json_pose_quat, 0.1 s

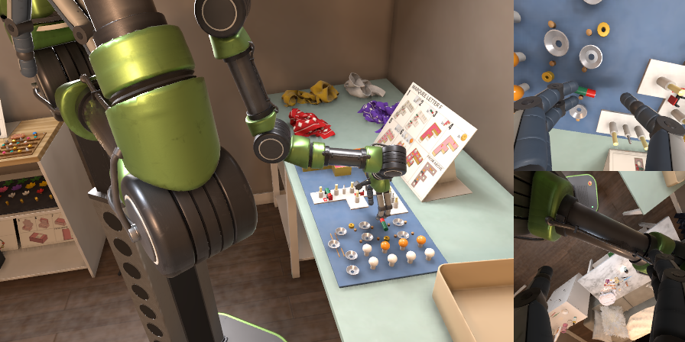R 235 -343 1600, 0 0 -100, 100 0 0, 126, tips 0 -75 146, 12 74 147, -12 74 147. L 436 424 864, 1 -1 -100, -63 77 -2, 57, tips 0 38 145, 12 -37 147, -12 -36 147. Base. Camera 624 -626 1736, -42 71 -56, 89 45 -9
{"right": {"position": [0.235, -0.343, 1.600], "rotation": [0.002, -0.707, -0.707, 0.001], "gripper": 0.126, "thumb": [0.000, -0.075, 0.146], "index": [0.012, 0.074, 0.147], "middle": [-0.012, 0.074, 0.147]}, "left": {"position": [0.436, 0.424, 0.864], "rotation": [0.002, -0.336, 0.942, -0.008], "gripper": 0.057, "thumb": [0.000, 0.038, 0.145], "index": [0.012, -0.037, 0.147], "middle": [-0.012, -0.036, 0.147]}, "base": [0.000, 0.000, 0.000]}

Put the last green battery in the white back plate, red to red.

{"right": {"position": [0.234, -0.343, 1.600], "rotation": [0.001, -0.707, -0.707, 0.001]}, "left": {"position": [0.471, 0.415, 0.853], "rotation": [0.004, -0.322, 0.947, -0.011], "gripper": 0.058, "middle": [-0.012, -0.037, 0.147]}}
